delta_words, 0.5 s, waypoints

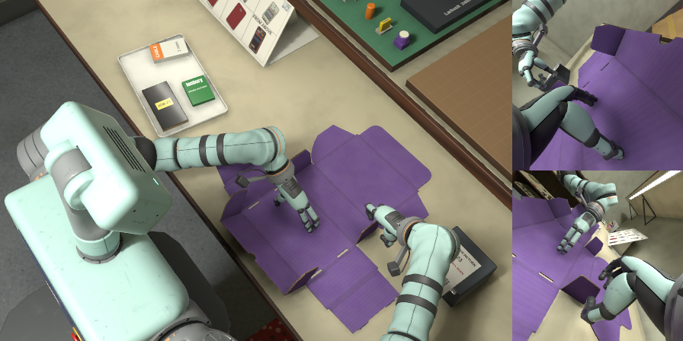R 257 1238 615, -10 98 19, -48 -22 85, 22, tips 14 15 91, 14 63 91, 5 37 62. L 86 1300 678, 3 100 -2, -75 3 66, 81, tips 13 10 102, 17 -89 104, 3 -90 105. Base. Camera 1312, 0 85 52, 100 0 0

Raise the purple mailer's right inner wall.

R left 3 down 32 near 111 tipnear 1 open 1t499500499i500499500m500500500 L down 10 away 1 tipaway 0t501495501i500500500m499500501 B500500500
